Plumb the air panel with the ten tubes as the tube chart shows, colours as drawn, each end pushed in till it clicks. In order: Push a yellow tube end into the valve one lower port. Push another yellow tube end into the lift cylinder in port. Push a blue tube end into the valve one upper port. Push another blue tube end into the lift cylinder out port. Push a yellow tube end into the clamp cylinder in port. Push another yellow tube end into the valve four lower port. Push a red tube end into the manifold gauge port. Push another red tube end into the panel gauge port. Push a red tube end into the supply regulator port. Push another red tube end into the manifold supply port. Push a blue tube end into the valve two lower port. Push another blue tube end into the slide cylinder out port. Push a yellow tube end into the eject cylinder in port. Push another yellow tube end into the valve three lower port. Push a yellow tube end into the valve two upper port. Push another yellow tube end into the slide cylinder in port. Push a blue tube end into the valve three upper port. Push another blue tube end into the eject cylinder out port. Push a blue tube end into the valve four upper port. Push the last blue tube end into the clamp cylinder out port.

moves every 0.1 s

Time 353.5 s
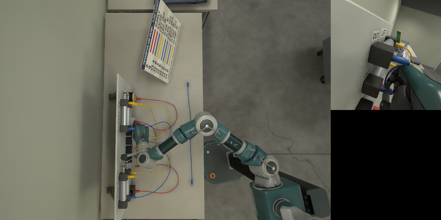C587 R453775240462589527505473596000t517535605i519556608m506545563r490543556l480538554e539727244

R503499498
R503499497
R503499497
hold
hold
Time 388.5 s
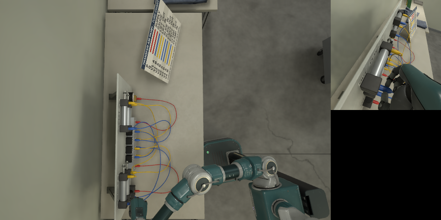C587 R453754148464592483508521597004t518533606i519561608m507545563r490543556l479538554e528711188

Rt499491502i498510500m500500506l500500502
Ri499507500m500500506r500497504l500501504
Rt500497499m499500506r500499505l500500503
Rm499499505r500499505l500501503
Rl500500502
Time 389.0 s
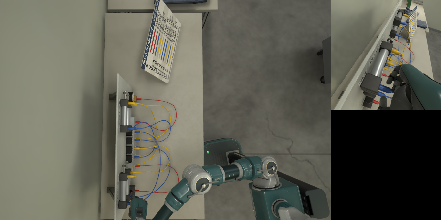C587 R453754148464592483508521597017t517524606i517570608m506544572r491540563l479539558e528711188

Rm500500502
Rr499500502
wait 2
R504497499
R507492500
R511488502500499500500
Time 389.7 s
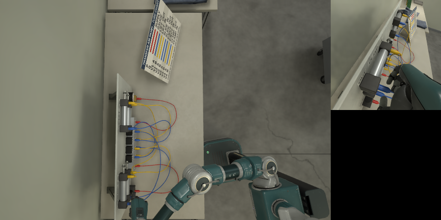C587 R454752148464592483508521597017t518524606i517570608m506544574r490540566l478539559e528710189

R515487503501497500500
R517490504502493500500
R519493503504488499500
R521497504505485498500
R523498504505484498500
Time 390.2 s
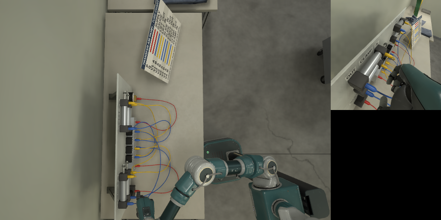C587 R463748151468593482492516598017t518524606i517570608m506544574r490540566l478539559e530704199

R524501506504483499500
R525503508504483499500
R527507511505483498500
R528511514505483499500
R529515517505483500500
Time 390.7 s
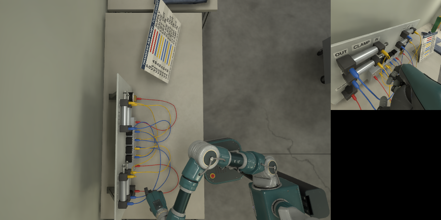C587 R477751156475595481461508592017t518524606i517570608m506544574r490540566l478539559e534702216

R530518520505483500500
R529519521505484500500
R526518520504486500500
R521515515504490500500
R514510509503494500500
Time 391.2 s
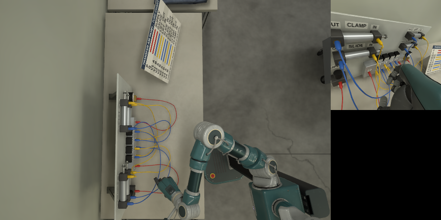C587 R490761167479596483438501578017t518524606i517570608m506544574r490540566l478539559e540706234

R508505504501497500500e505500508
hold
hold
hold
hold
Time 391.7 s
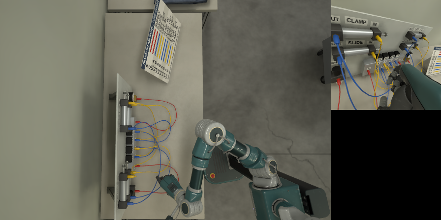C587 R492762169480596483436500577017t518524606i517570608m506544574r490540566l478539559e541706236

hold
hold
hold
hold
hold
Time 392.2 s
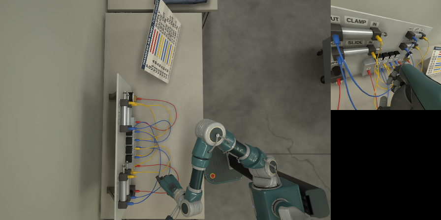C587 R492762169480596483436500577017t518524606i517570608m506544574r490540566l478539559e541706235

done
